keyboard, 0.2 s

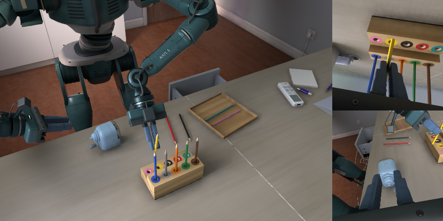R -300 590 630, 76 42 50, 54 1 -84, 22. L -35 644 589, 25 71 -66, 94 -1 35, 6. Base. Camera 762, 0 65 76, 100 0 0

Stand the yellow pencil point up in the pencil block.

L> d3 f1 s6 k7 l2 x6
